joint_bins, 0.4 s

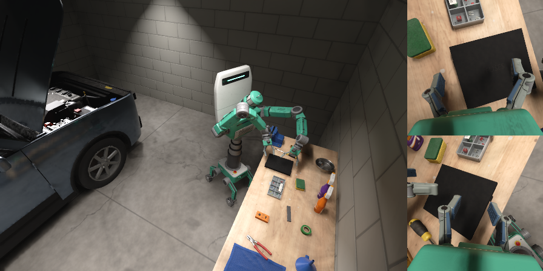R joints 151 -8 50 117 -82 -55 163, 451 -39 979, 63 -22 -74, -67 -63 -39, 56. L joints 113 20 67 78 -45 -54 -23, 597 28 973, 6 -54 -84, -92 -35 17, 116. Torso joints 224. Base. Camera 1111 -1212 2211, -63 44 -64, 57 82 0

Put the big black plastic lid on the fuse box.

128 127 128 128 128 127 130 123 127 127 129 126 129 126 125 255 128 128 128 128
